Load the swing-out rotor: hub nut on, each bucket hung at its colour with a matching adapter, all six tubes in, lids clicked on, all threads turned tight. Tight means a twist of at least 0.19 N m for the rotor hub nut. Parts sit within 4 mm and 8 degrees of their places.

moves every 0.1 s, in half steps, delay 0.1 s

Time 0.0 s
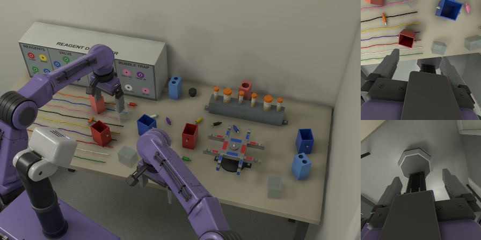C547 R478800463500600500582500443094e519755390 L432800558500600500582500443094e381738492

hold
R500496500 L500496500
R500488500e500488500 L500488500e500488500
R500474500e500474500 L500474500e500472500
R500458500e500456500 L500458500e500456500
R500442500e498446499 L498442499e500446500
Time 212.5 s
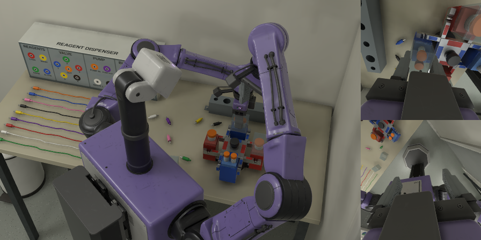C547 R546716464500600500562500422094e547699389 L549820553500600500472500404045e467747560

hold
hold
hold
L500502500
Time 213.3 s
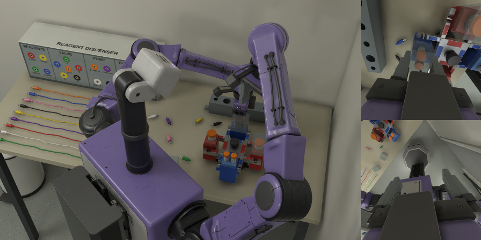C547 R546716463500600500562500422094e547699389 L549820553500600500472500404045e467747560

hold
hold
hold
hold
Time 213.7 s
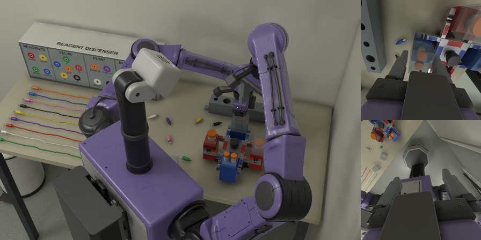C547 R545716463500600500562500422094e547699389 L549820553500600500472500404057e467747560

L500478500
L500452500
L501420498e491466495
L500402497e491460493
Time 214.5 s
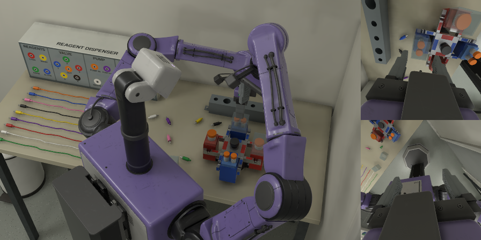C547 R545716463500600500562500422094e547699389 L549804553500600500472500404057e466740559

hold
L500496500
hold
hold
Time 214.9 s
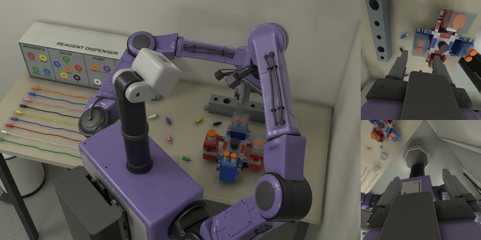C547 R546716463500600500562500422094e547699389 L549800552500600500472500404057e466738558

B499500501
B491500505
B477500513
L494496498501500498500 B462500518
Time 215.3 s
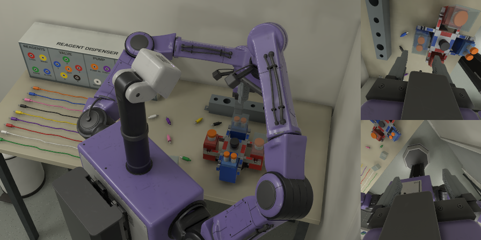C547 R543716465499600500565500424094e545699389 L543801554499600499475499403057e458738555

B450500519
B444500523
L496496495 B445500525
B453500522
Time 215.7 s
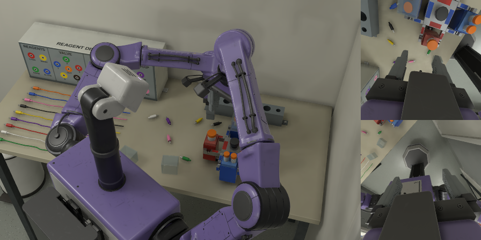C547 R524716456500600500570500429094e536699384 L519800545500600500482500402057e439738544

B465501516
B482501507
hold
hold
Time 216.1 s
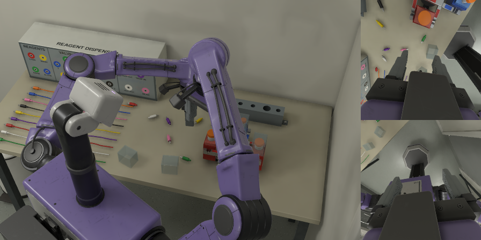C547 R513715450501600500573500432094e527699377 L504800539501600500486500401057e421738533

hold
L500500500
hold
hold
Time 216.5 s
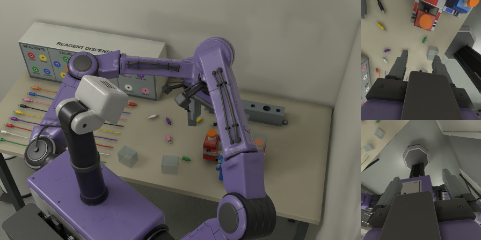C547 R515716452500600500573500432094e527699378 L506800540500600500486500401057e422738533

hold
hold
hold
hold
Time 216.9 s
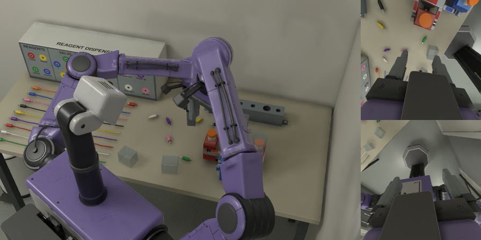C547 R515716452500600500573500432094e527699378 L506800540500600500486500401057e422738533

hold
hold
hold
L497502500500500500513 B500500500
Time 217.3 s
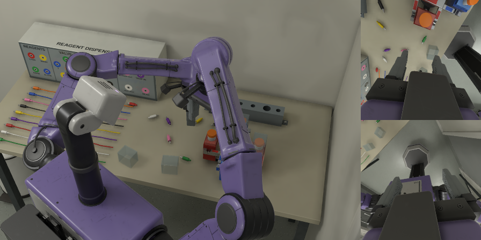C547 R515716451500600500573500432094e527699378 L505800540500600500486500401057e422738533

L477512497500506500500
L450524496500510500500
L419540493500518500500
L396554493500522500500
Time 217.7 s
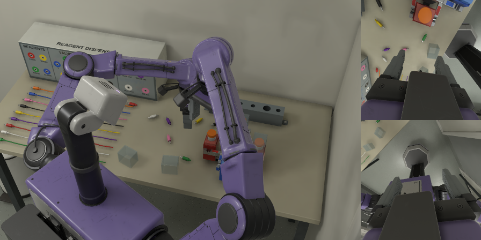C547 R515716451500600500573500432094e527699378 L501802540500600500483500401070e419738534

L382562492499526502500e386532523
L376566490499528502500e383540518
L375566489499528502500e380548511
L375566489500528500500
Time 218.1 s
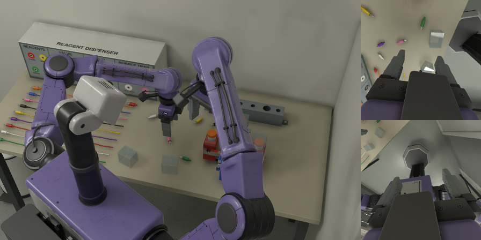C547 R515716452500600500573500432094e527699378 L484812539500600500470500405070e403742538

L373566488500528500500
L372566489499528502500
L373566488499528502500
L377564489499526502500
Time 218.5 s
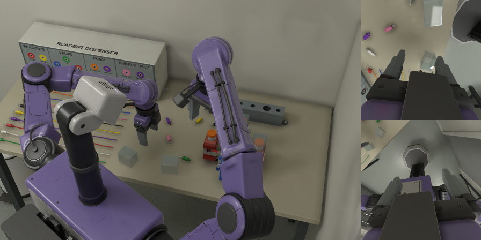C547 R515716452500600500573500432094e527699378 L464822537501600500456500410070e384750537

L393556491499524502500
L413544491500520500500
L444528494
L470516497
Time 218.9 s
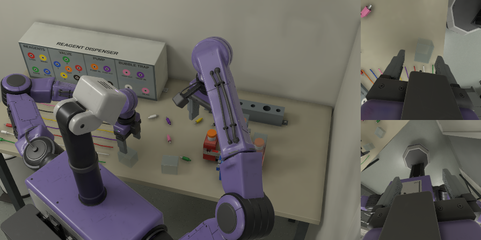C547 R515716452500600500573500432094e527699378 L448830536501600500445500416070e367757532

L488506499500502503500
hold
hold
L500500500
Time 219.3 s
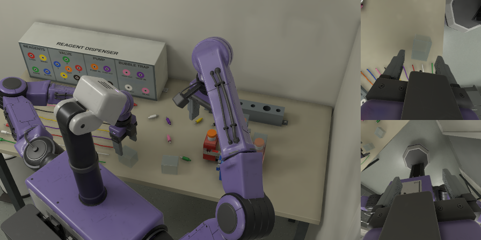C547 R515716452500600500573500432094e527699378 L445831536500600500444500417070e364759530

L500504500
L500518500500502500500
L500536500
L500550500
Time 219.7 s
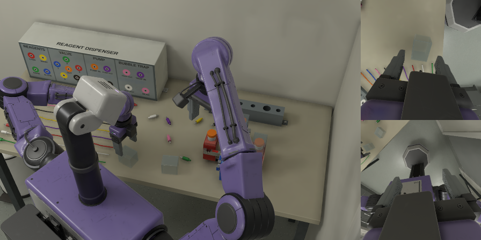C547 R515716452500600500573500432094e527699378 L445833536500600500444500417070e364759530

L500560500
L498560499
L500554500501502498500
L498538499
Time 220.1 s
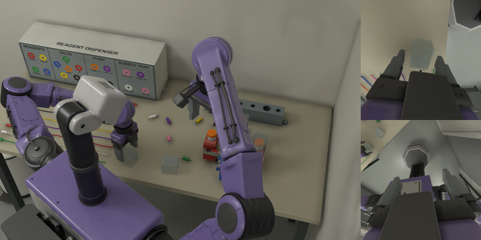C547 R515716452500600500573500432094e527699378 L445842536500600500443500418070e366760531

hold
hold
L501502498500500500500
hold
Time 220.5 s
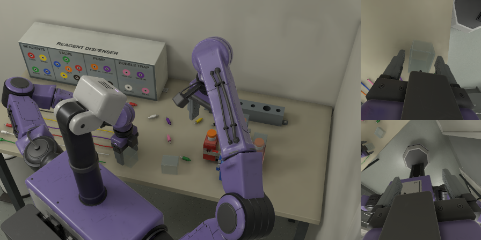C547 R515716452500600500573500432094e527699378 L445845536500600500443500418070e367760532

L500500500500500500465
hold
hold
hold
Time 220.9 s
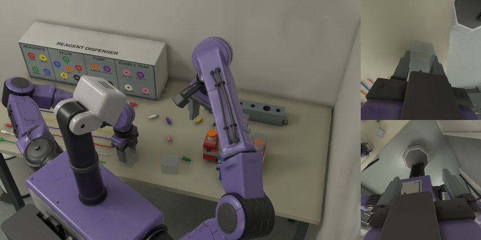C547 R515716452500600500573500432094e527699378 L445845536500600500443500418045e367760532

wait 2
L503470500
L503440500
L506406499500502500500
L513388500500506500500e488486493
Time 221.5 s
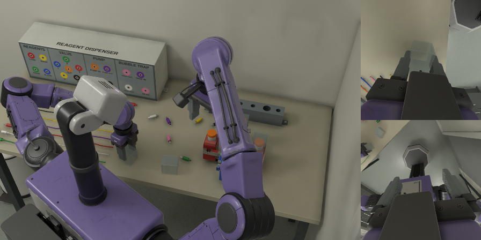C547 R515716452500600500573500432094e527699378 L446840536500600500442500418045e366760531

L540390501500518500500
L569406503499532502500
L593426504499542502500
L606442504499548502500
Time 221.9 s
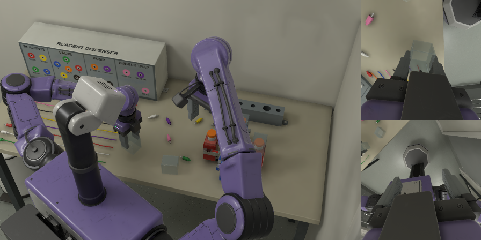C547 R514716452500600500573500432094e527699378 L454823536500600500432500426045e371755533

L612450503500550500500
L612452503501552498500
L610454502501552498500e605476518
L612454503500552497500
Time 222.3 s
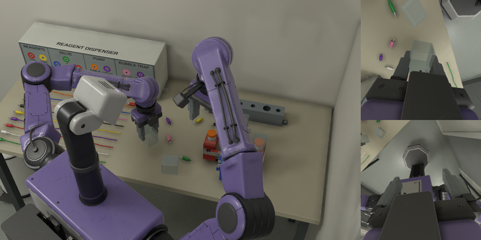C547 R515716452500600500573500432094e527699378 L468816537499600500417499445045e384750537

L612456503498552499500
L612456503498550499500
L613456501501550498500
L612454503501552498500
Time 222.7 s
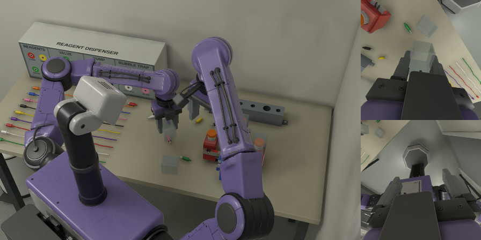C547 R515716452500600500573500432094e527699378 L486810537499600499405499469045e400746539

L612454503501552498500e606496484
L612454503501552498500e607504479
L612456503501550498500
L610460504501550498500
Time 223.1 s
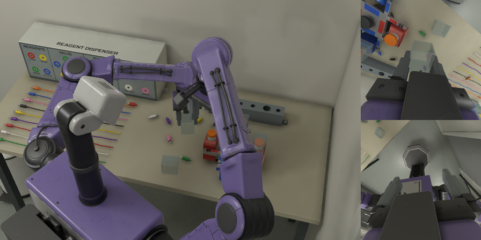C547 R515716452500600500573500432094e527699378 L505802538500600500400500500045e421745535

L606476504501548498500
L596496503501546498500
L569528503501534498500
L540552503
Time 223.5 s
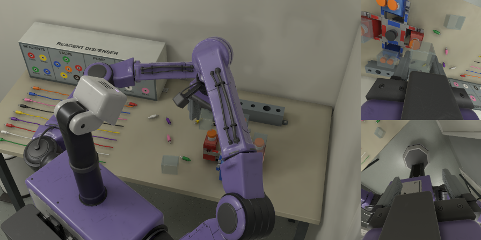C547 R515716451500600500573500432094e527699378 L519799538500600500403500522045e434746530

L518566503
L505566504
L499564502e501534506
L500558500500500500500e499534504
